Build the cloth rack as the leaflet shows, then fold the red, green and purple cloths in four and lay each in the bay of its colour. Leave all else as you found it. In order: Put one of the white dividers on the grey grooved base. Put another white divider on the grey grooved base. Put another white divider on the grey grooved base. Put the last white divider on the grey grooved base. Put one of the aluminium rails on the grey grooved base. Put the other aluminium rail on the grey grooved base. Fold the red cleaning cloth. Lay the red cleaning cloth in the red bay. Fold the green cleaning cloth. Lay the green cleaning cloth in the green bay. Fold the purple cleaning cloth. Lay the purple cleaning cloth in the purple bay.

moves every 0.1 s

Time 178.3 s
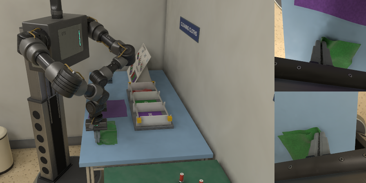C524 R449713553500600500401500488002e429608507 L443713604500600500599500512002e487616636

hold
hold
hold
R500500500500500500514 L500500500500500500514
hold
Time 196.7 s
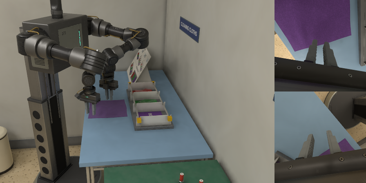C524 R436690588500600500409500541032e453595537 L458690636500600500591500459016e507597661

hold
hold
B500500504
B500500514
R500500501 B500500529
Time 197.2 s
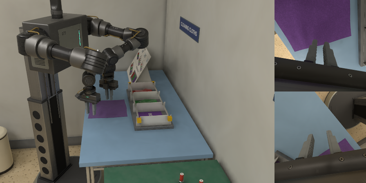C524 R437690589500600500408500540032e455595538 L458690637500600500592500460016e507597663

L500500502 B500500543
B500500555
R501499502 B500500563
L500500501 B500500569
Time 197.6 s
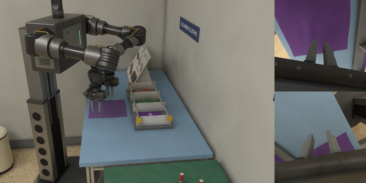C524 R445690599500600500403500525032e470595551 L458690650500600500597500474016e502597683

B500500574
B500500574
B500500572
B500500566
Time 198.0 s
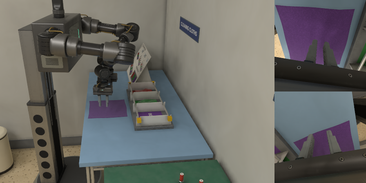C524 R452690613500600500400500506032e488594573 L455690665500600500600500494016e491597709

B500500557
B500500546
B500500534
B500500520
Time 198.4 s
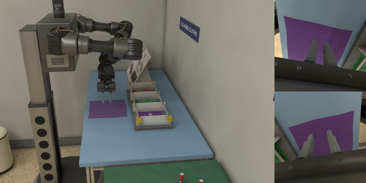C524 R456690626500600500401500489032e497594590 L450690678500600500599500511016e480597725

hold
R499500498 L500500498
hold
R500500499
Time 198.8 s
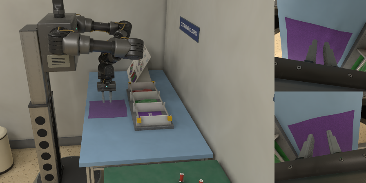C524 R456690627500600500401500488032e497595592 L450690679500600500599500512016e479597726

hold
R500500501
hold
hold
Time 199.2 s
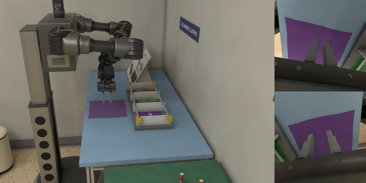C524 R456690627500600500401500488032e497595591 L450690679500600500599500512016e479597725

R500516499 L499516500500500500516
R500532499 L498532501
R500541499 L498541502
R501539499 L499539502
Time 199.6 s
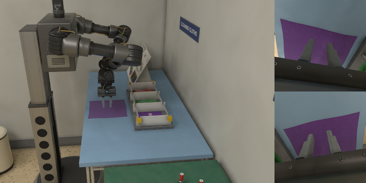C524 R456700627500600500401500488032e496605589 L449700679500600501599500512032e477607727

R501536499 L499536500
R500531499 L499531500
R499522499 L499522500
R500514500e497509499 L500514500
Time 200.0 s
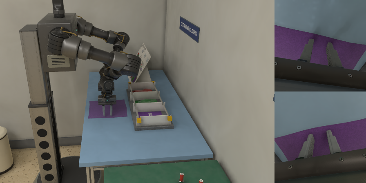C524 R456713626500600500401500488032e493616586 L449713679500600501599500512032e473618729

R500506500 L500507500
R500502500
hold
hold
hold
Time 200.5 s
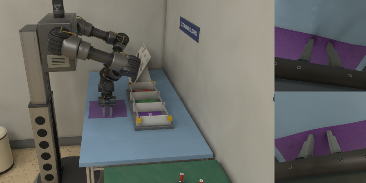C524 R456714626500600500401500488032e493616586 L449715679500600500599500512032e473619729

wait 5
R500501500500500500490 L500502500500500500490
R500501500500500500490 L500502500500500500490
R500501501500500500490 L500502500500500500490
L500502500500500500490
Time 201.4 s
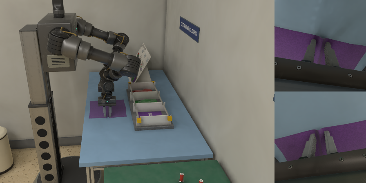C524 R456714626500600500401500488022e493616587 L449715679500600500599500512016e473619729

R500501500500500500490 L500502500500500500490
R500501500500500500490 L500502501500500500495
R500501500500500500495
hold
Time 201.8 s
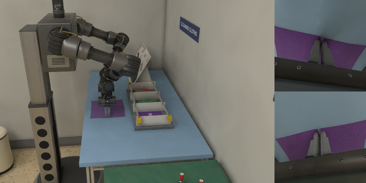C524 R456714626500600500401500488005e493616587 L449715679500600500599500512006e473619729

R501501500500500500504
hold
hold
R500501500500500500497
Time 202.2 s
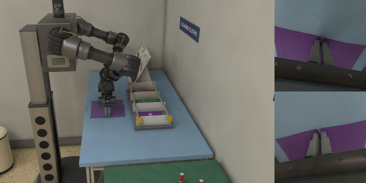C524 R456714626500600500401500488007e493616587 L449715679500600500599500512006e473619729

hold
R500501501500500500506
hold
hold
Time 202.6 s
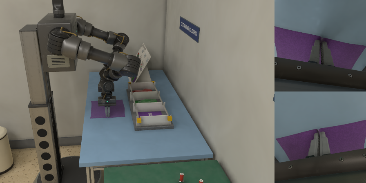C524 R456714626500600500401500488007e493616587 L449715679500600500599500512006e473619729

hold
R500501500500500500497
hold
hold
L500502500500500500495
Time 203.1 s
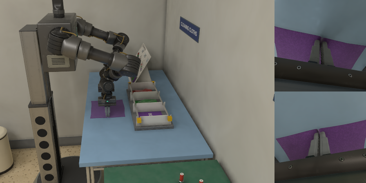C524 R456714626500600500401500488003e493616587 L449715679500600500599500512006e473619729

hold
hold
hold
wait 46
R501498500 L500501501
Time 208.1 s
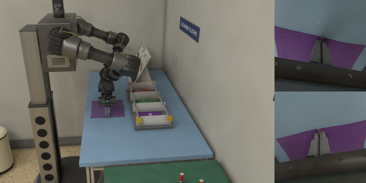C524 R456715626500600500401500488003e493616587 L449715679500600500599500512002e473619729

R502492501 L501497501
R504483501 L501494501e503492499
R506474501 L501492500
R510469501 L503485500
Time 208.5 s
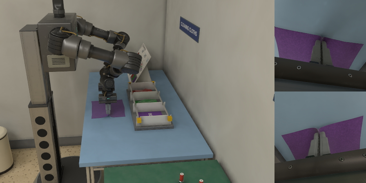C524 R457708626501600500401500488003e495611587 L449713679500600500599500512002e473616728

R513467502 L506475501
R517466502 L512467502
R518465502e507464494 L516463502
R519465502e506462493 L519462503
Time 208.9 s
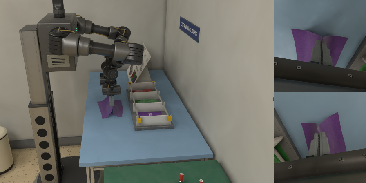C524 R464694627501600500401501488003e498597585 L454700680500600500599500512002e476606730

R519465502e504464492 L520462503
R511477501e502477495 L518466502
R498499499e501498500 L512474502
R487516498 L503490501
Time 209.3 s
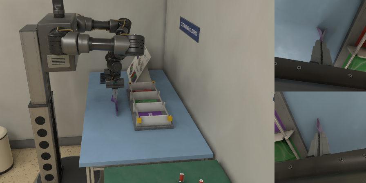C524 R468685628500600500401500488003e498588584 L461686680500600500599500512002e478592732

R482523498 L492509499
R480524498 L483522498
R480522498 L479526497
R479521497 L477525497
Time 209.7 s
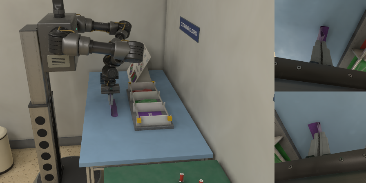C524 R461694627500600500401500488003e497599588 L456691680500600500599500512002e478599730

R478520497 L476523496
R478520497 L476522497e498523488
R478520497 L476522497
R479520497 L477522497
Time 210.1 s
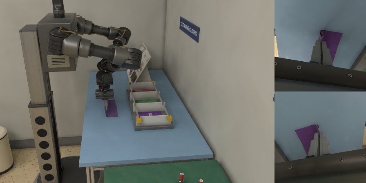C524 R451703626500600500401500488003e495609592 L445702679500600500599500512002e476609725

R481519498 L479521497
R483519498 L480520497
R483518498 L481520497
R487514498 L486515498
